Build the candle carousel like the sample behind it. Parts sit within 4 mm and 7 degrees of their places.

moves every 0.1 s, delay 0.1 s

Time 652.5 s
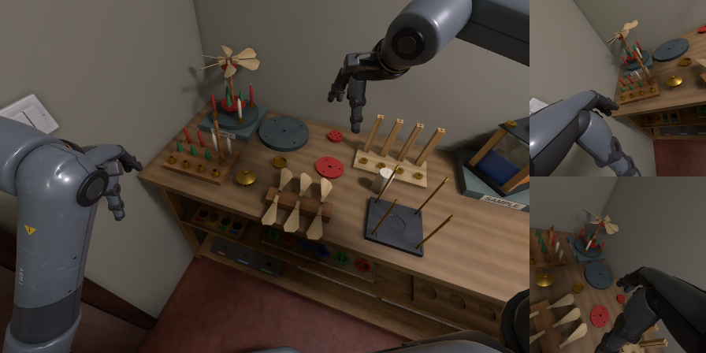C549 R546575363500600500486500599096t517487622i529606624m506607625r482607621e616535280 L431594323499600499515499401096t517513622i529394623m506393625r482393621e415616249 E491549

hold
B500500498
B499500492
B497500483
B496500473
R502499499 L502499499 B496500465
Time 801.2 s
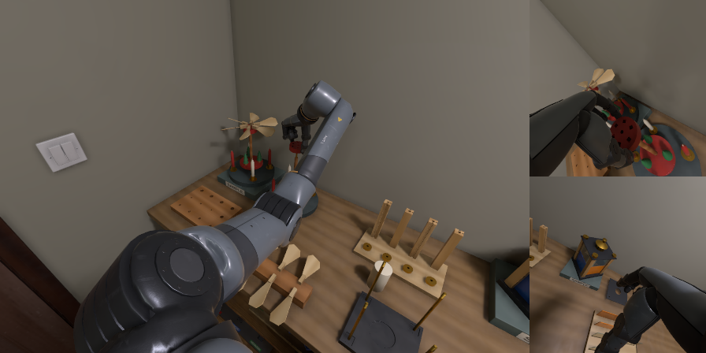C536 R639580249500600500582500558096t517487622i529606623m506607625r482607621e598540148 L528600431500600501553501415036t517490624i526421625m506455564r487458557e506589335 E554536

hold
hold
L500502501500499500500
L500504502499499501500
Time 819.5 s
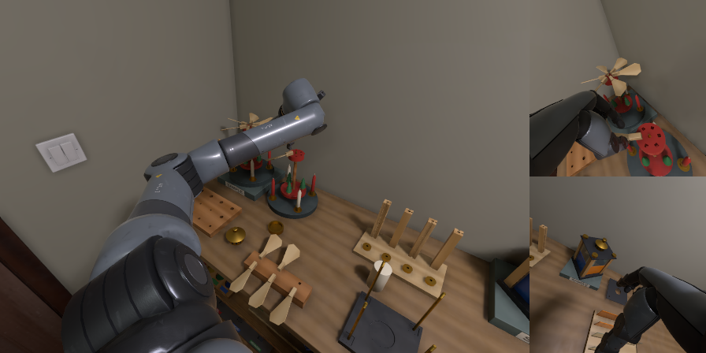C536 R639580249500600500582500558096t517487622i529606623m506607625r482607621e598540148 L516594425521597513569495427005t517469624i525439625m506457574r487460566e453571346 E554536

L488490485501519503500m500500501
L489492485501519503500
L489493485501519503500
L489493485501518502500
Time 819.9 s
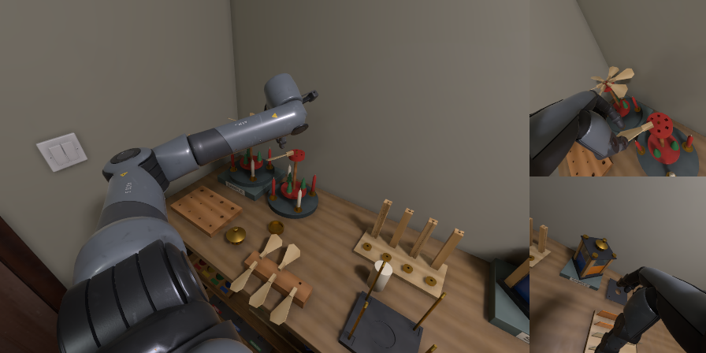C536 R639580249500600500582500558096t517487622i529606623m506607625r482607621e598540148 L510589417520597509543499410005t517469623i525439625m506456575r487460567e437567339 E554536

L489493485500518502500
L488494485501518503500
L488494485501518503500
L488493484501518503500
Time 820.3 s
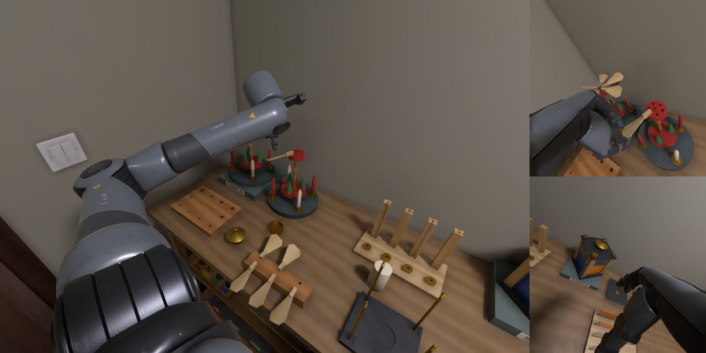C536 R639580249500600500582500558096t517487622i529606623m506607625r482607621e598540148 L505586411518598505516502401005t517469623i525439625m506456575r487460567e429572333 E554536

L489493484501519502500
L489494485501519502500
L489494485501518503500
L489494484501518503500
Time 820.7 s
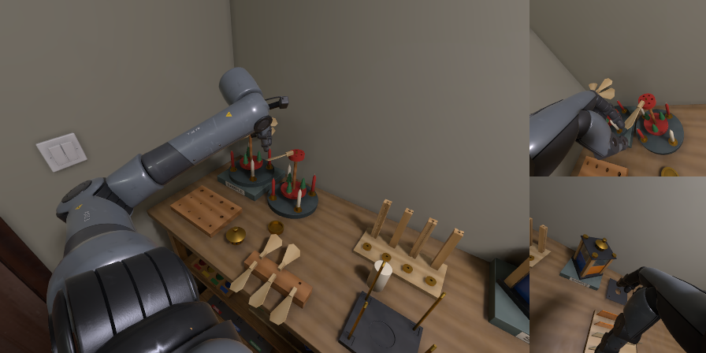C536 R639580249500600500582500558096t517487622i529606623m506607625r482607621e598540148 L500583404516599502488504401005t517469623i525439625m506456575r487460567e424577327 E554536

L489493484501518503500
L489493484501519503500
L489494485501519503500
L488494485501518503500
